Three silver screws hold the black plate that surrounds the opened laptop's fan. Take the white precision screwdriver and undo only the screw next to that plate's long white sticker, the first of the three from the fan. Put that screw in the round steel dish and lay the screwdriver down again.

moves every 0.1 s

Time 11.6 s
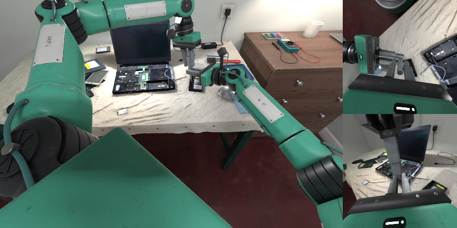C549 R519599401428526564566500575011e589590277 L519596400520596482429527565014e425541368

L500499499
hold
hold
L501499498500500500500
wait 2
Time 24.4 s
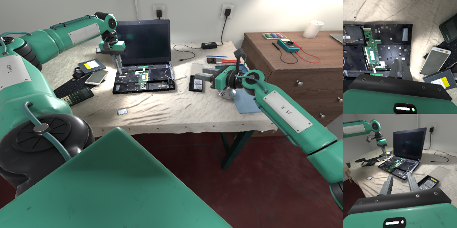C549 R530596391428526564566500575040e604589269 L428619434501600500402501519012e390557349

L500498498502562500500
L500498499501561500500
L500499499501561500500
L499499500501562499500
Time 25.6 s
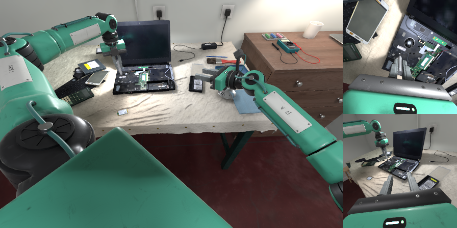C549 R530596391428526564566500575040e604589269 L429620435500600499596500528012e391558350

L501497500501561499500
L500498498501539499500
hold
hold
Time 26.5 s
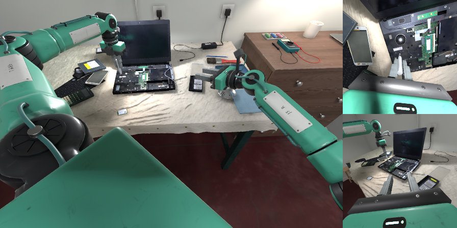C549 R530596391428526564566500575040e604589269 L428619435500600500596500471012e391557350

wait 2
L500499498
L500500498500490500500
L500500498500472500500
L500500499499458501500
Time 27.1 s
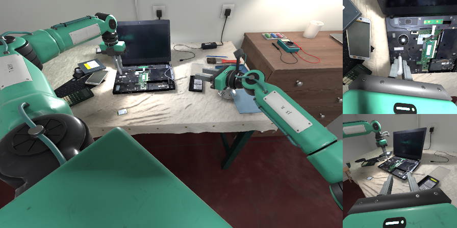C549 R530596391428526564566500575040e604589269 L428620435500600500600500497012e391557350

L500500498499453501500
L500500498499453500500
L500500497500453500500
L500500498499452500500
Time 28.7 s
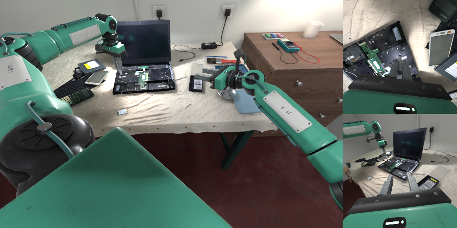C549 R530596391428526564566500575040e604589269 L428620434500600500407500538012e390558349

L501500498499453500500
L501500498499453500500
L501501498499452500500
L501501499499453500500
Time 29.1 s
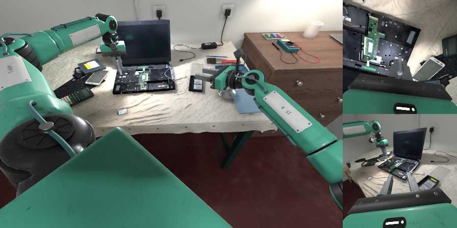C549 R530596391428526564566500575040e604589269 L429620434500600501405500470012e390558349

L501501499499453500500
L501500498499452500500
L501500499499453500500
L501501499499453500500
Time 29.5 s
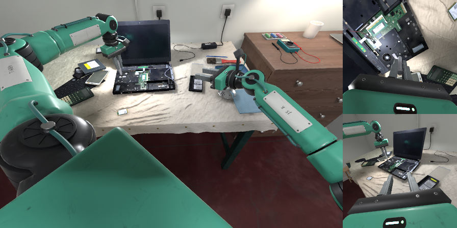C549 R530596391428526564566500575040e604589269 L429620435500600500446500416012e390558350

L501501499499453500500
L501500499499452500500
L501500499499453500500
L501501499499453500500
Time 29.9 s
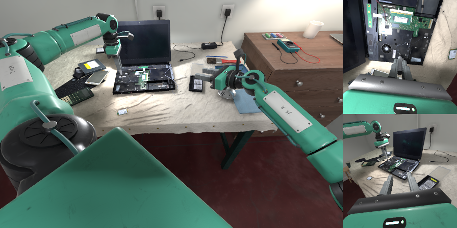C549 R530596391428526564566500575040e604589269 L429620435500600500513500401012e391558350

L501501498500453500500
L501501498500453500500
L500500499499455499500
L500500499499470499500
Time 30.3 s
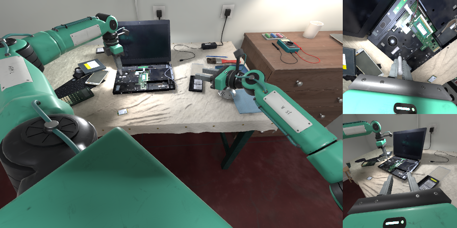C549 R530596391428526564566500575040e604589269 L429620435500600500570500429012e391559350

hold
L501500499500498500500
hold
hold
L501497498
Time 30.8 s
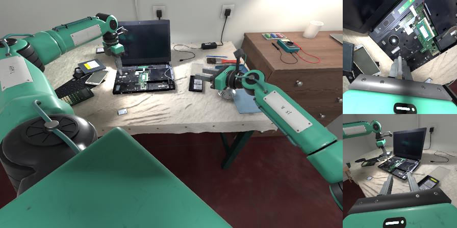C549 R530596391428526564566500575040e604589269 L429620435500600500574500433012e391559350

L501494499500503500500
L500494499500523499500
L500496498501546499500
L499498497502559499500
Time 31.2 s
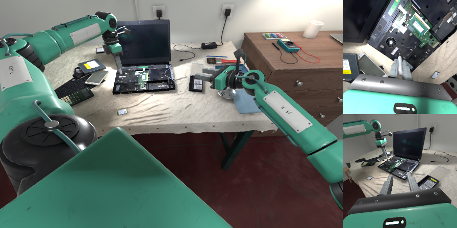C549 R530596391428526564566500575040e604589269 L429619435500600500548500412012e391559350

L501498498501561500500
L501498498501561500500
L501499498501561500500
L499499498501560499500
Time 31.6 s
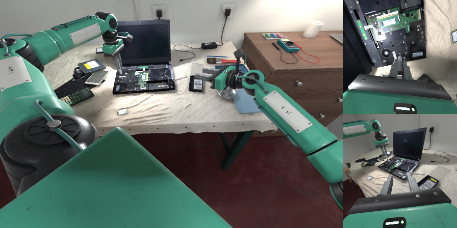C549 R530596391428526564566500575040e604589269 L429619434500600500461500408012e391559349

L499498498501561499500
L500498498501561500500
L500499498501561500500
L500499499501562500500
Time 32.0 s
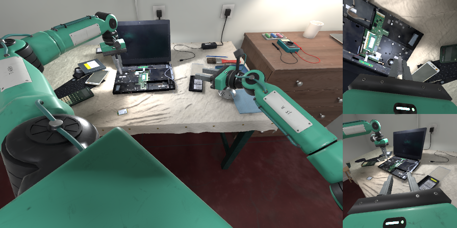C549 R530596391428526564566500575040e604589269 L429619434500600500404500473012e390559349

L499498500501562499500
L499498499501561499500
L499499499501561500500
L499499498502562500500
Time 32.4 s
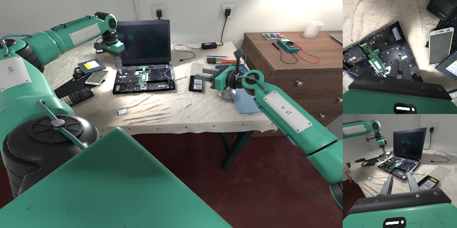C549 R530596391428526564566500575040e604589269 L428619434500600500419500559012e391559349

L499498499502561499500
L499498500501562499500e502499503
L500499500501561500500
L502498499502560500500
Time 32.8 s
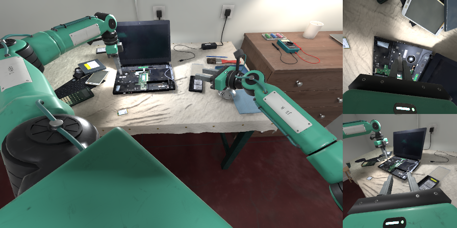C549 R530596391428526564566500575040e604589269 L428619435500600500495500600012e391559349

L501498499501561500500
L500498500501561500500
L500499500501561499500
L500499500501562499500
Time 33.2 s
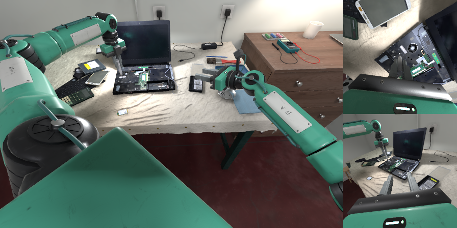C549 R530596391428526564566500575040e604590269 L428619435500600500575500566012e391559350

L500498498502562499500
L501498498502562499500
L501498499501558500500
L501499499501538500500
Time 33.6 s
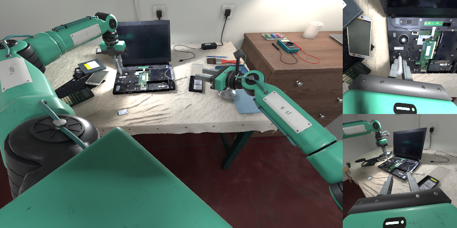C549 R530596391428526564566500575040e604590269 L429619435500600500599500483012e391560350

L501499499501515500500
L500498498
hold
hold
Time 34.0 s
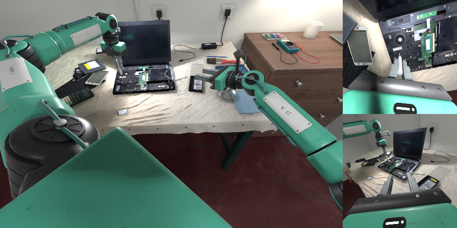C549 R530596391428526564566500575040e604589269 L429619435500600500596500470012e391560350

hold
L499499499
hold
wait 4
L499500498500490500500
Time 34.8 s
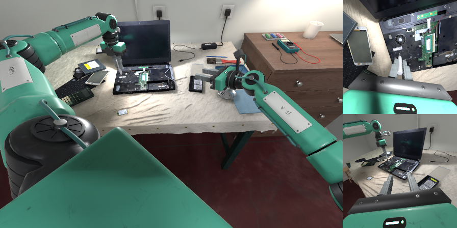C549 R530596391428526564566500575040e604589269 L429619435500600500596500471012e391560350

L499500499499471500500
L499500499499458500500
L499500498499453500500
L500500498499452501500
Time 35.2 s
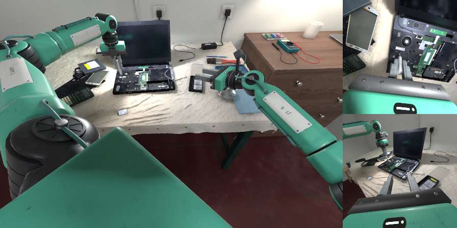C549 R530596391428526564566500575040e604589269 L428620435501600500597500523012e391560350

L500501498499453501500
L500501498499454500500
L500500498500453500500
L500500498499453500500
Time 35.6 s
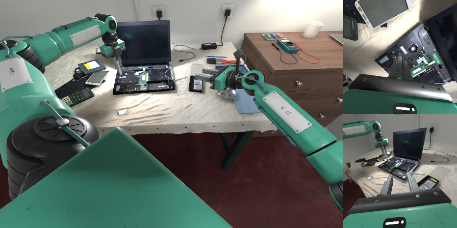C549 R530596391428526564566500575040e604590269 L428620435500600500560500580012e391560350

L500500498499452500500
L500501498499452500500
L501501498499452501500
L501500498499453501500
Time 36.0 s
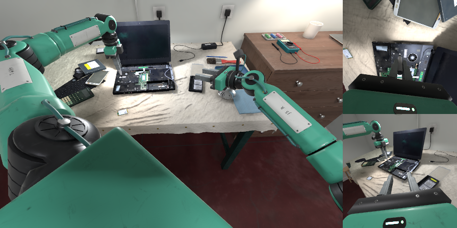C549 R530596391428526564566500575040e604590269 L428620435500600500494500600012e390560350

L500500498499453500500
L501500498500453500500
L501501498500453500500
L500501499499452500500
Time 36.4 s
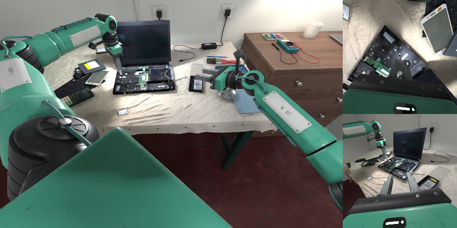C549 R530596391428526564566500575040e604590269 L428620434500600500432500574012e390560349

L501500499499453500500
L501500499499453501500
L501501498500453501500
L500501498500453500500
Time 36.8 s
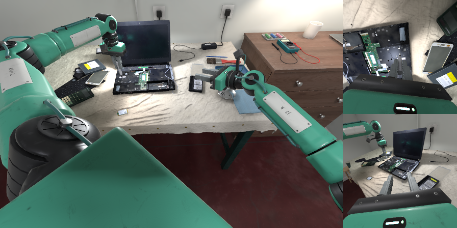C549 R530596391428526564566500575040e604590269 L428620434500600500401500513012e390560349

L500501499499453500500
L500500499499452500500
L501501499499452501500
L501501499499453501500
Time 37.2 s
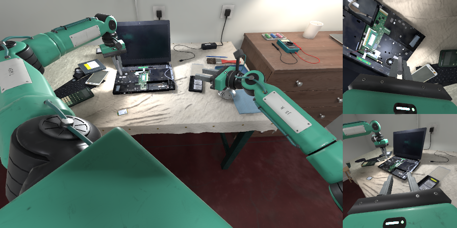C549 R530596391428526564566500575040e604590269 L428620434501600500416501446012e390560349

L501500499499453501500
L501500500499453501500
L500501500499453501500
L500501499500453500500
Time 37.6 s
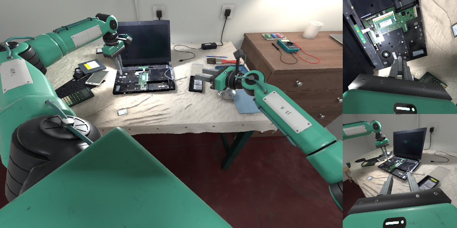C549 R530596391428526564566500575040e604590269 L429620435500600499470499405012e391561350

L499501499500453500500
L500500499499453501500
L500500499499453501500
L501500499500453501500
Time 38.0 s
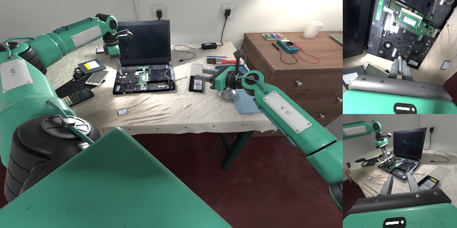C549 R530596391428526564566500575040e604590269 L429620435500600500537500407012e391561350

L500500499500455500500
L500500499500470500500
L500500499500488500500
hold
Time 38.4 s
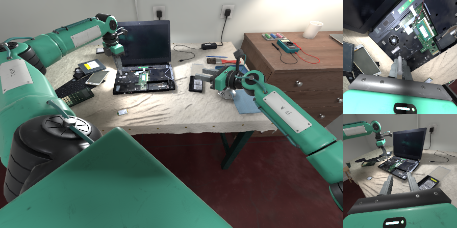C549 R530596391428526564566500575040e604590269 L429620435500600500574500432012e391561350

hold
L500497499
L500494499500505500500
L501494498501525500500
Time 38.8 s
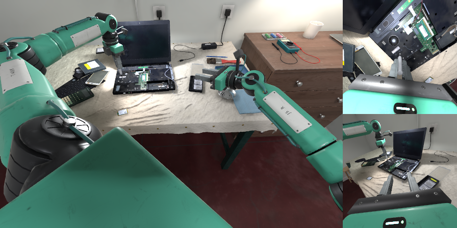C549 R530596391428526564566500575040e604589269 L429619435500600500569500428012e391561349

L501496498501547500500
L500498498501559499500
L500499498501562499500
L500499498501561500500
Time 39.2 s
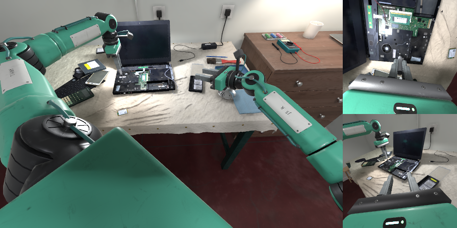C549 R530596391428526564566500575040e604589269 L429619435500600500491500400012e391561349

L500498498501561500500
L499498498501561499500
L499498498501562499500
L500498498501562500500
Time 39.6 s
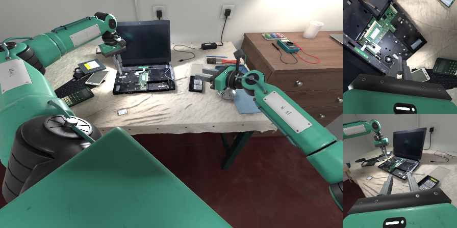C549 R530596391428526564566500575040e604589269 L429619434500600500417500445012e390561349

L500499498501561500500
L499499499501560499500
L499498499501561499500
L500498498502562500500
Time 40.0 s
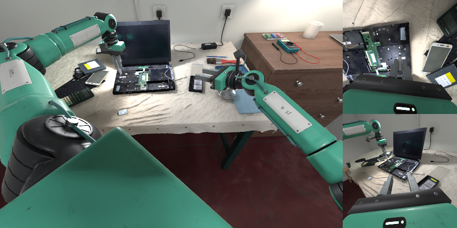C549 R530596391428526564566500575040e604589269 L428619434500600500405501530012e391561349

L500499498502562500500
L499498499501561500500
L499498499501561500500e502500503
L499499500501562499500
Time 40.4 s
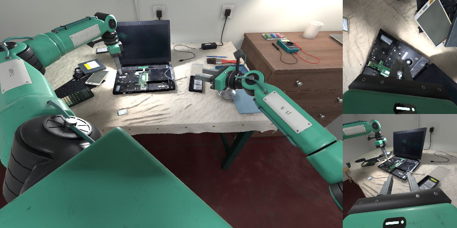C549 R530596391428526564566500575040e604589269 L428619434500600500465500594012e390561349

L500498500501561499500
L501499500501561500500
L501498499502561500500
L500498499502561499500
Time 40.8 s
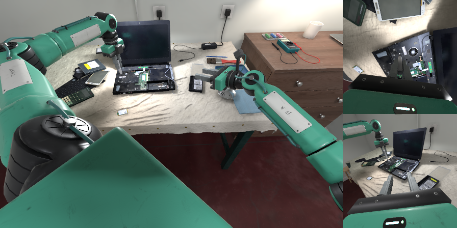C549 R530596391428526564566500575040e604589269 L428619435500600500551500586012e391561349

L500498499501560499500
L501498499501561500500
L501499499502561500500
L500499499502562499500
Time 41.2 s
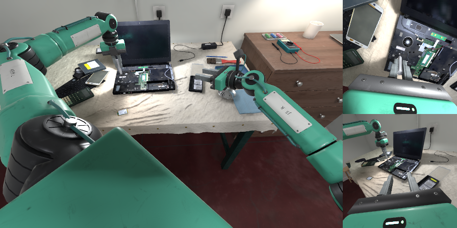C549 R530596391428526564566500575040e604589269 L428619435500600500599500514012e391561350

L500499499501557499500
L501499499500536500500
L501499499500514500500
hold
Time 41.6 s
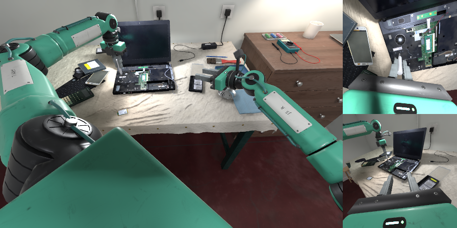C549 R530596391428526564566500575040e604589269 L429619435500600500595500470012e391562350

L499498498
hold
L500499498
L500500498500496500500
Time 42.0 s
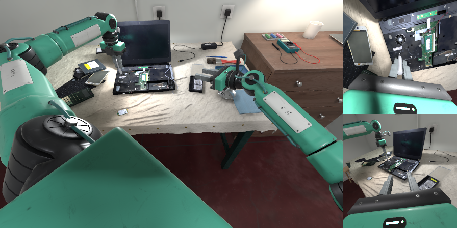C549 R530596391428526564566500575040e604589269 L429619435500600500596500471012e391562350

L499500497500480500500
L499500497500463500500
L500500499499455501500
L500500499499453501500
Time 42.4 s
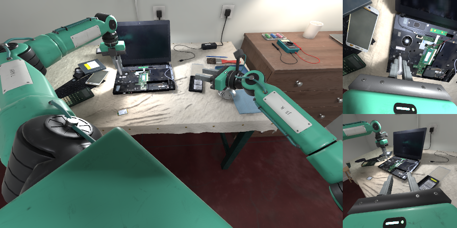C549 R530596391428526564566500575040e604590269 L428620435500600500597500523012e391562350

L500500498499452500500
L500501497500453500500
L500501498499454501500
L500500497499453501500
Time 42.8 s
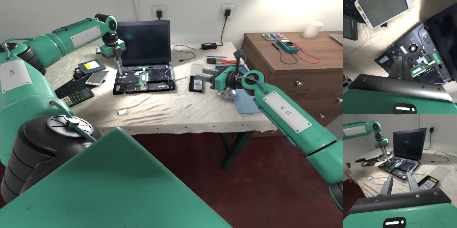C549 R530596391428526564566500575040e604590269 L428620435500600500560500580012e390561349

L499500498498452500500
L500501497499453500500
L500501497499453500500
L501500497499453501500
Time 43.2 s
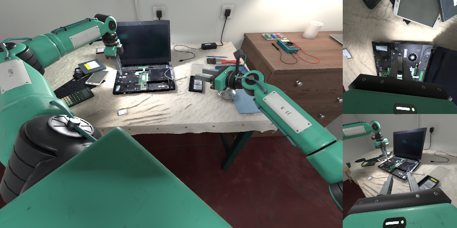C549 R530596391428526564566500575040e604590269 L428620435500600501495499600012e390561349

L500500498498453500500
L500501498498453500500
L500501498498453500500
L500501497499453500500
